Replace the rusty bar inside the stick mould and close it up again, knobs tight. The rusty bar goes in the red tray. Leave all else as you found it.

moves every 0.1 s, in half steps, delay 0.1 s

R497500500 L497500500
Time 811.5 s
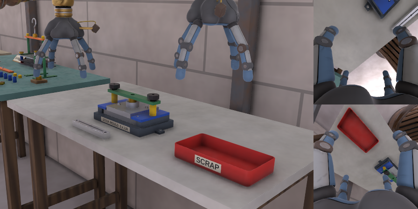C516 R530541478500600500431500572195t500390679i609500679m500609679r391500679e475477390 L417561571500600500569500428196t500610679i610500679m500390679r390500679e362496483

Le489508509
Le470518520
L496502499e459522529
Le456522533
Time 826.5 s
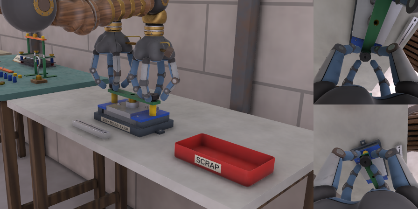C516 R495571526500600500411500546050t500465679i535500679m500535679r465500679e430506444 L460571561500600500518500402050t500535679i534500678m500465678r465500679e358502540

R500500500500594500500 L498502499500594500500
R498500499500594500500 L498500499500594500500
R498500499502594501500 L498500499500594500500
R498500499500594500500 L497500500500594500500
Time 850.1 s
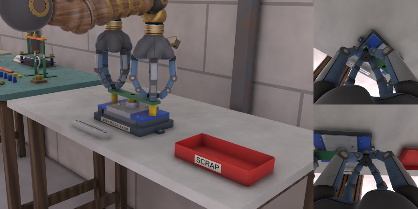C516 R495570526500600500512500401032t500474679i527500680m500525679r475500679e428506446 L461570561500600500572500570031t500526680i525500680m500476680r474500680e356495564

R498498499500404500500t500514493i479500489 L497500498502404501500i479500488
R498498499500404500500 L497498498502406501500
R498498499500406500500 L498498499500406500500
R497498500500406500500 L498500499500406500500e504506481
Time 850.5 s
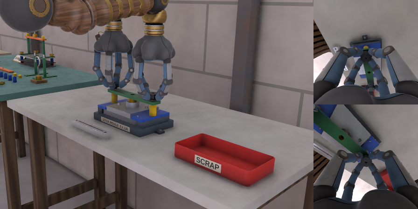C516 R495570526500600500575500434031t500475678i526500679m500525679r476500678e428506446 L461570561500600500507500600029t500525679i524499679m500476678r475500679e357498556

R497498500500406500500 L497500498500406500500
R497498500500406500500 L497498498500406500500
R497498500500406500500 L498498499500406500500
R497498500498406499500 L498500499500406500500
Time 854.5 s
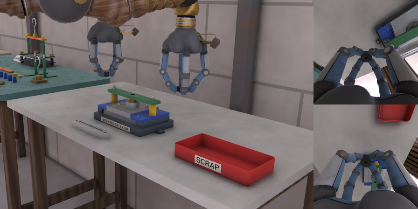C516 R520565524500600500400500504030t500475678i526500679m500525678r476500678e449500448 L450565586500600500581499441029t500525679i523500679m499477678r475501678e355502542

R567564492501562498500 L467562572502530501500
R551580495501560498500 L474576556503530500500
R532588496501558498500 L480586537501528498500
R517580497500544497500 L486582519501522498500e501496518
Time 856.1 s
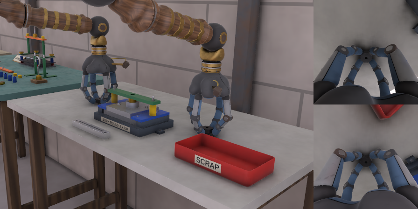C516 R538596522500600500427500568042t500469678i531500679m500530678r471500678e463492457 L441596605500600500555500417042t500532679i529499678m499471678r469501678e357500550

R497470500i501500500 L497470498t500501500i503501501m501497501r498500501
R496472499500506500500r499500501 L500458497500502500500t500506500i507500500m500492501r493499500
R498476499500514500500 L502444497500506500500t500509500i509500500m500491500r491499500
R498480499500524500500 L509432484500512500500t500507500
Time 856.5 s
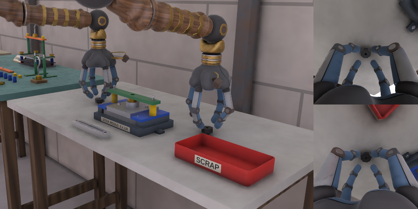C516 R538590522500600500428500569052t500464679i536500679m500536679r464500678e461493456 L441589605500600500555500416055t500538679i537500679m500463679r463500679e355501548

R500480500500530500500 L516422467499516502500m500496500r496500500
R498480499500534500500 L528426448499518502500
R498478499500536500500 L538436434500520500500
R498478499500536500500 L544450423499522502500
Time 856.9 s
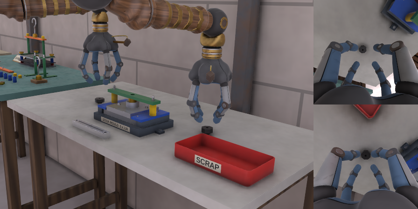C516 R538585522501600500444500583052t500464679i535500679m500536679r464500679e460494455 L445573598501600500546500411069t500545679i545500679m500456679r455500679e355502546

R498480499500534500500 L547464418499522502500
R498480499499534502500 L550474415500520500500
R498480499500534500500 L549482412500520500500
R498480499500530500500 L549488412497520500500
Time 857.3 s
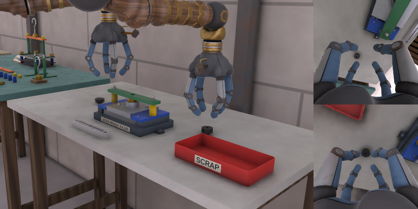C516 R538581522500600500469500595052t500464679i535500679m500536679r464500679e459495456 L456564581500600501530501405070t500545679i545500679m500456679r455500679e358501544

R496480499500524500500e504500498 L551494413497520500500
R499484502500514500500 L551498413500520500500
L550502410498522499500e534488500
L548510417498520499500e534486500
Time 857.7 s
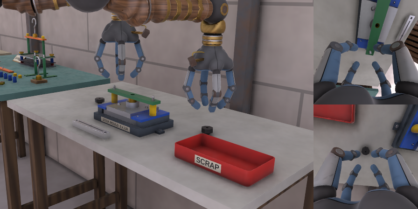C516 R538576522500600500487500599052t500464679i535500679m500536679r464500679e458495455 L467562561499600501515501401070t500545679i545500679m500456679r455500679e365499542

L541520426500520497500e535486496
L530526445500516497500e526490494
L515528469498510499500
L505520486498506499500
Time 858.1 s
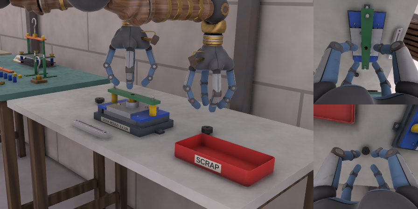C516 R538576522500600500487500599052t500464679i535500679m500536679r464500679e459495455 L477566545499600501501501400070t500545679i545500679m500456679r455500679e373496541

hold
hold
hold
hold
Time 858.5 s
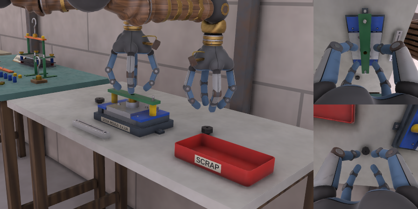C516 R538576522500600500487500599052t500464679i535500679m500536679r464500679e458495455 L478568543500600500498500400070t500545679i545500679m500456679r455500679e373496541

hold
L498502503
hold
L497500500
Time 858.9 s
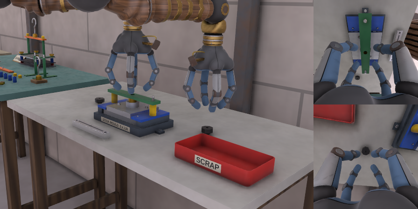C516 R538576522500600500487500599052t500464679i535500679m500536679r464500679e458495455 L478568544500600500498500400070t500545679i545500679m500456679r455500679e373496541

hold
hold
L498518499
L498534499
L497536500
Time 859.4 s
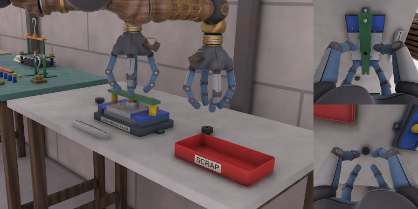C516 R538576522500600500487500599052t500464679i535500679m500536679r464500679e458495455 L477571544500600500498500400070t500545679i545500679m500456679r455500679e373496541

L497530500t500498500i497500500m500502500r503500500
L498518499t500492500i492500500m500508500r508500500
L498506499t500488500i488500500m500512500r512500500
L497502500t500488500i488500500m500512500r512500500
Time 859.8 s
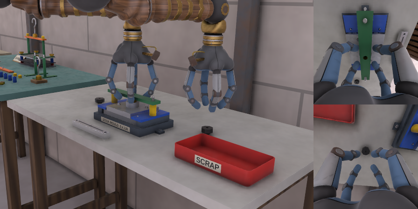C516 R538576522500600500487500599052t500464679i535500679m500536679r464500679e458495455 L478576544500600500498500400060t500540679i540500679m500460679r460500679e374496541

Lt500488500i487500500m500512500r512500500
Lt500497498i495501497m499505497r504500497
Lt500492495i486502492m498513493r512499493
Lt500487491i478503487m498522487r520498488
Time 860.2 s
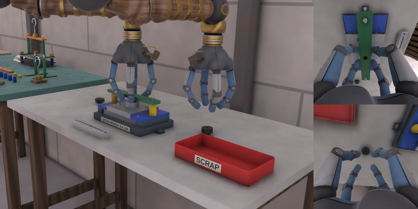C516 R538576522500600500487500599052t500464679i535500679m500536679r464500679e458495455 L478576544500600500498500400048t500533680i535498680m501466680r467501679e374496541

L498496499t500485492i478504489m497522489r520497490
L498482499m496520490r518495492
L498464499i480507491m494519491r516494493
L497448500i481508491r515493493
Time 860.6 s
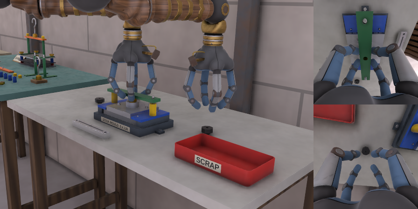C516 R538576522500600500487500599052t500464679i535500679m500536679r464500679e458495455 L478576544500600500498500400044t500532677i532496677m504469677r470503677e374496541

L496440502i481509490m493518491
L488444516
L479462532i481510490m492518491r516492492
L466480554i481511491r516491492
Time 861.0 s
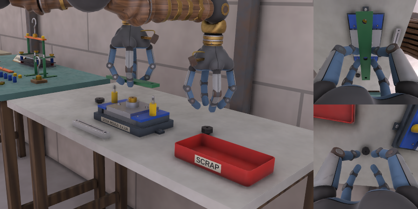C516 R538576522500600500487500599052t500464679i535500679m500536679r464500679e458495455 L476563546500600500498500400044t500532677i532496677m503469677r470503677e372497541

L454488573
L449494584502500501500i481513490m491518491r516490492
L448498586
L446502584
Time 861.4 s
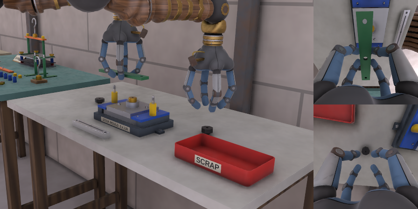C516 R538576522500600500487500599052t500464679i535500679m500536679r464500679e458495455 L467562563500600500498500400044t500532678i532497677m503469677r470503677e365499543

L446504584i481514490m490518491r516489492
L448508586503500502500
L447516583i481515490m489518491r516488492
L448522581e480502520
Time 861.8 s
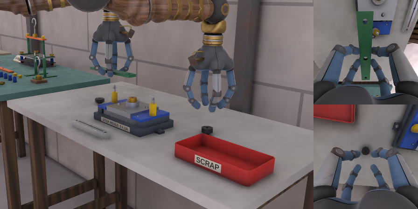C516 R538576522500600500487500599052t500464679i535500679m500536679r464500679e458495455 L455564582499600501498501400044t500532678i532497677m503469677r470503677e359501545

L451530578t501487494r516487492
L454544573502498501500
L460558562m488518491r516486492
L470566548502500501500
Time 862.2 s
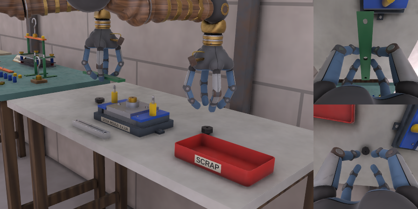C516 R538576522500600500487500599052t500464679i535500679m500536679r464500679e458495455 L445573599498600501498501400044t500532678i532497677m503469677r470502677e354501548

L479568532
L489556515503500500500t501486493m487518491
L496538502503500500500
L500516497t501486493m486518490r516486491
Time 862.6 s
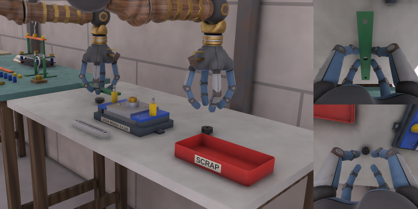C516 R538576522500600500487500599052t500464679i535500679m500536679r464500679e458495455 L441587605498600502498502400044t500532678i532497677m503469677r470502677e355500550

L500502497
hold
hold
Lt501486493m485518490
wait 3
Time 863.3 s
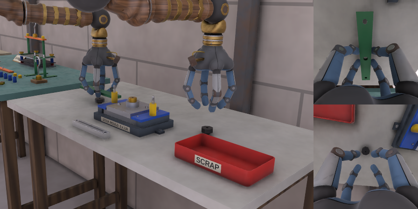C516 R538576522500600500487500599052t500464679i535500679m500536679r464500679e458495455 L441589605498600502498502400044t500532678i532497677m502468677r470502677e355500550

R491480499500508500500t500504500i495500500m500495500r506500500 L500512497500502500500
R480462500500516500500 L500524497
R456456503500522500500t500504500i495500500m500495500 L500522497
R429460505500526500500i497500499m500496499r504500499 L498518499t501489495i485507493m494515493r513494494
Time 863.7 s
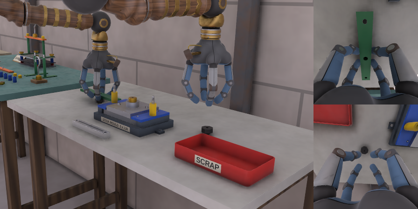C516 R535571522500600500495500600045t500468679i532500679m500532679r469500679e457496454 L441593605497600502497502400044t500532678i532497677m502468677r470502677e356500551

R411470507500528500500t500507497i490500495m500489495r511500495 L498510499t500496498i495504498m496505498r504496498
R404482507500530500500t500501500i498500499m500497499r503500499 L498502499t500501500i501500500m500499500r499500500
R401492507499530502500t500505498i492500497m500492497r508500497 Lt500501500m500499500r499499500
R401498510499530502500t500498502i505500503m500505503r494500503 Lt500502500i502501500m499498500r498499500
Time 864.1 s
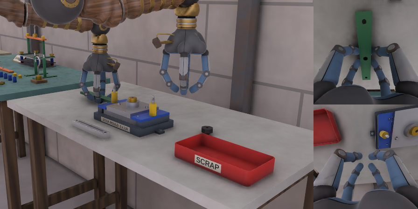C516 R516565524501600500517499598034t500472677i526500676m500525677r476500677e443502451 L441594605498600502497502400047t500533678i533495678m503467678r468504677e356500551

R407504509499530502500r494500502 Lt500503500i502502500m499498500r497499500
R416508506500528503500 L498500499t500506500i506502500m498494500r493498500
R443516503502524501500i502500501 L498492499t500511501i511504501m498489501r488497501
R469520502500518500500 L498482499t500508501m498491501
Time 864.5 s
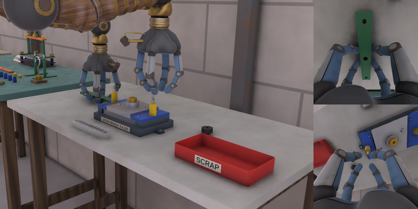C516 R497566526501600500539499592039t500471679i529500679m500529679r471500679e430505447 L441594605498600502497502400056t500538678i537497678m502463678r463502677e356500551

R486514499 L498472499i506502501r494498501
L500464497500502500500t500497500i498501500m499502500r502499501
L501454496500510500500t500491500i490501500m499509500r509499500
R498500499 L503444490500522500500t500488500i489500500m499511500r511500500
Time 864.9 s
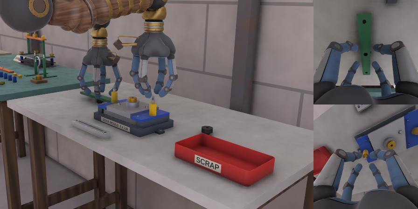C516 R495568526501600500544500590039t500471679i530500679m500529679r470500679e427506446 L442587605498600502495502400066t500543679i543500679m500457678r457500679e355500550

L510434473497534500500t500489500i489500500m500511500r511500500
L517430456497544500500t500496498i495500498m500505498r506500498
L526438437499548502500t500499500i499500500m500501500r501500500
L533452425499550502500t500499500i498500500m500501500r502500500
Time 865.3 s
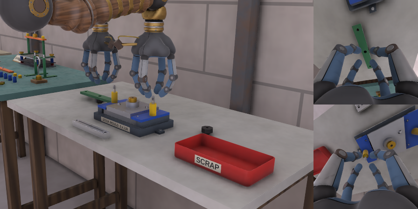C516 R495568526500600500544500590039t500471679i530500679m500529679r470500679e428506446 L445572598499600502468502405043t500531678i532500678m500469678r469500678e353502548

L536466417497550500500t500493498i490500497m500510497r510500497
L536478413497548500500t500499501i499500501m500500501r501500501
L536486413497548500500t500499500i498500500m500502500r502500500
L537490415497548500500t500494497i491500496m500508496r509500496
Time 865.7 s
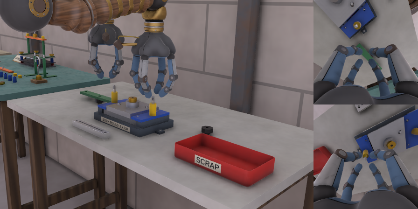C516 R495568526500600500544500590039t500471679i530500679m500529679r470500679e428506446 L453565579499600501435501424037t500528678i528500678m500472678r472500678e354502545

L533498420498548499500t500501501i501500501m500499501r498500501e515496503
L529506430498546499500i504500502r496500502
L519514454498538499500
L509520474498526499500
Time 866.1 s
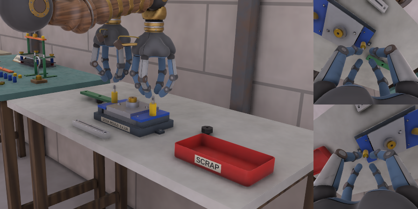C516 R495568526500600500544500590039t500471679i530500679m500529679r470500679e428506446 L460565563499600501412500452038t500529679i528500678m500472678r472500678e357501544

L501514491498512499500
L498506499498504499500
hold
hold
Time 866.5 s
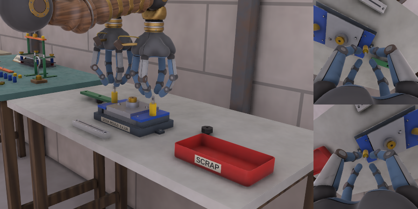C516 R495568526500600500544500590039t500471679i530500679m500529679r470500679e428506447 L461568561500600500408500460040t500530679i529500679m500471679r471500679e358501544

R498518499 L500518500
R500538500500502500500 L500538500
R500548500 L500548500
R498548499 L500548500
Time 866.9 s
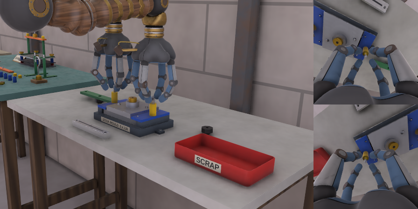C516 R495574526500600500545500590039t500471679i530500679m500529679r470500679e428506447 L461573561500600500409500460040t500530679i529500679m500470679r471500679e358501544

R498542499 L498542499
R498532499t500503500i497500500m500497500r503500500 L497532498t500496500i497500500m500503500r503500500
R498518499t500509500i491500500m500491500r508500500 L497520498t500491500i492500500m500508500r508500500
R498508499t500512500i488500500m500487500r512500500 L498508499t500487500i488500500m500512500r512500500
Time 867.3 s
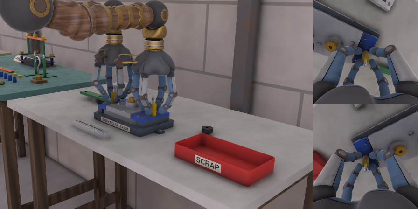C516 R495582526500600500545500590036t500472679i528500679m500528679r471500679e428506447 L461582561500600500409500460036t500527679i528500679m500472679r472500679e359501544

Rt500511500i488500500m500489500r512500500 Lt500494500i488500500m500512500r511500500
Rt500506497i491500496m500491496r508500496 Lt500494499i494500499m500506499r506500499
Rt500511493i483500490m500483489r516500490 Lt500495498i495500497m500505497r505500497
Rt500517489i475500483m500474482r524500484 Lt500488493i485500490m500515490r515500490
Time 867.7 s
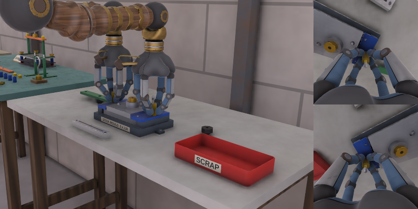C516 R495582526500600500545500590016t500482679i518500679m500518679r482500678e428506447 L461582561500600500409500460017t500518680i519500680m500481680r481500680e359501544

Rt500518489i475500483m500473482r525500484 Lt500482489i476500484m500524484r524500484
Rm500474483 Lt500481488i474500483m500527483r526500483
Rt500518489 Lt500484491i478500487m500522487r521500487
Lt500487493i482500490m501518490r517500490
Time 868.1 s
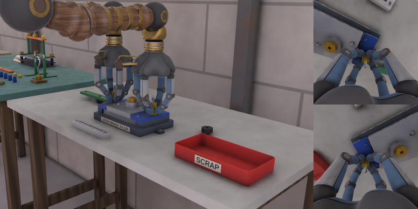C516 R495582526500600500545500590014t500483678i516500677m500517678r483500677e428506447 L461582561500600500409500460014t500516678i517500678m500482678r483500678e359501544

Lm501518489
Lt500487492
R498496499 L498498499
R498482499 L498482499
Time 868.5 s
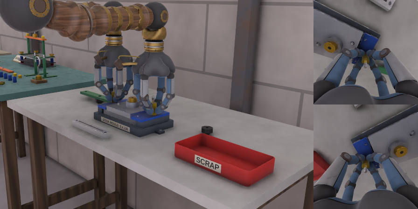C516 R495582526500600500545500590014t500483678i516500677m500517678r483500677e428506447 L461582561500600500409500460015t500516678i517500678m500482678r483500678e359501544

R498464499 L497464500
R497448498 L498446499
R497434498 L498434499t500486492i480501488m500520488r519500489
R497428500 L498428499t500484491i478501486m500523486r521500487
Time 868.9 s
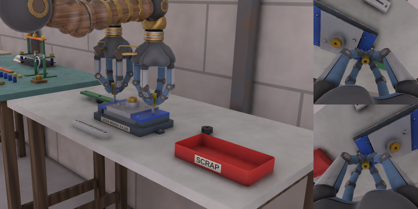C516 R495573526501600500545499589014t500483678i516500677m500517678r483500677e427506446 L461573561501600500409500460015t500516678i517500678m500482678r483500678e358501544

R498432499 L496432502t500482489i475501484m500525484r524500485
R501446486 L485448511t500481488i474501483m500527483r525500484
R501464468 L468466524
R502488442 L443482540
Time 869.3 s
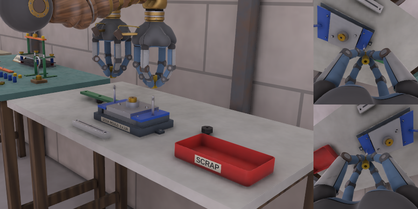C516 R495560524501600500545499589014t500483678i516500677m500517678r483500677e427506446 L459560563501600500408501460014t500516678i517500678m500482678r483500678e357501544

R504508419 L425494552
R506530410 L416498560
R505550415 L415502562
R505568429 L417506563
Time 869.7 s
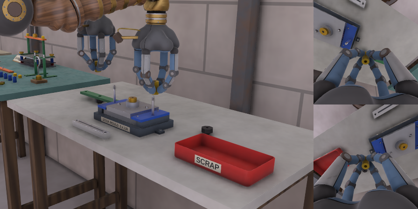C516 R496563507500600501545499590014t500483678i516500677m500517678r483500677e419507440 L442558576501600500409501460014t500516678i517500678m500482678r483500678e348505539

R504582446 L417510563
R501594464 L416518560
R500594476 L418524559
R499582487 L420534558
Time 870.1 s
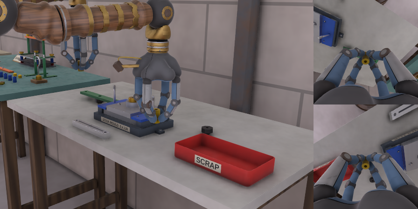C516 R497582496500600500545500590014t500483678i516500677m500517678r483500677e413508436 L424561589501600499409501460014t500516678i517500678m500482678r483500678e340507532

R499566494 L424544556
R498544499 L432560549
R498526499t500514492i482500489m500480488r518501489 L441572544
R498512499t500505498i494500497m500493497r507500497 L455586531
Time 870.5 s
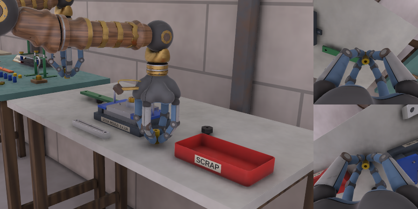C516 R497595495500600500545500590014t500483678i516500677m500517678r483500677e413508436 L409572602500600499409500460014t500516678i517500678m500482678r483500678e336507528

R498504499t500499500i501500500m500501500r499500500 L469592522
Rt500499500i501500500m500501500r499500500 L485582511
R498502499t500498499i501500499m500501499r498500499 L493566502
Rt500498499i502500499m500502499r498500499 L500544497
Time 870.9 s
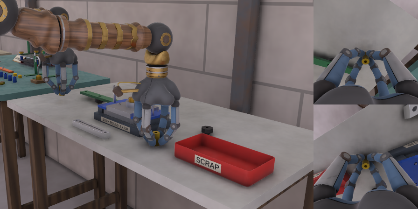C516 R497596495500600500545500590018t500482678i518500678m500519679r481500678e413508436 L403589606500600499409500460014t500516678i517500678m500483678r483500678e335507529

R498498499t500494500i506500500m500506500r494500500 L500526497t500485492i480500488m501520488r519500489
R498486499t500491501i510500501m500510501r490500501 L500512497t500495497i493500496m500507496r507500496
R498472499t500492501r492500501 L498506499t500501500i501500500m500499500r499500500
R498458499r495500501 L498502499t500501500i501500500m500499500r499500500
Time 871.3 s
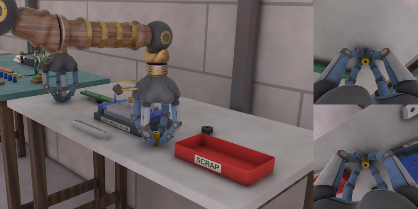C516 R497594495500600500545500590033t500474678i526500678m500526678r473500678e413508436 L403596606500600500409500460016t500517678i518500678m500481678r483500678e335507529

R498446499 Lt500502500i501500500m500499500r498500500
R504428501500504500500t500499500 Lt500502500i502500500m500498500r498500500
R512414501500510500500 L500500497t500506500i506500500m500495500r494500500
R529410501500516500500 L500486497t500510500i510500500m500490500r490500500
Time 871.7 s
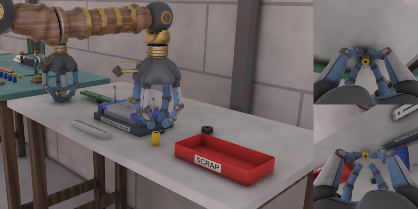C516 R498580495501600500547499588039t500471679i529500678m500530679r471500678e412508436 L403596606500600500409500460021t500519679i520500678m500479678r480500678e335507529

R548412503499520502500 L500470500t500509500m500492500
R570428506499522502500 L500458500r495500501
R586448508500522500500 L500446497i503500501m500497501r497500501
R587470506502522501500 L510432490t500507501i507500501m500493501r493500501
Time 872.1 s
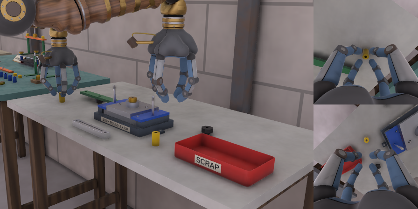C516 R510562496501600500560500580040t500470679i529500678m500530679r471500678e421507439 L403588606500600500409500460039t500529679i529500678m500471678r471500678e335507528

R578488505502520501500 L521422481t500510500i510500500m500490500r490500500
R552508503500518500500 L540426465499502502500r491500500
R526522502498514499500 L559438449
R507518500 L572454439500502500500
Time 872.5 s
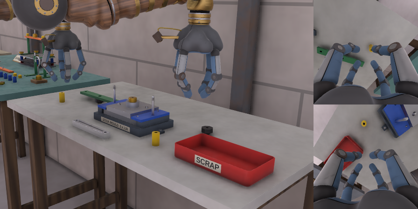C516 R525561497500600500571500571040t500470679i529500678m500530679r471500678e436505445 L410572600500600500408500460057t500539679i538500678m500462678r462500679e335507527

R500506500501502498500 L575468434500504500500
L579480432
L582486431498502499500
L582492431498504499500
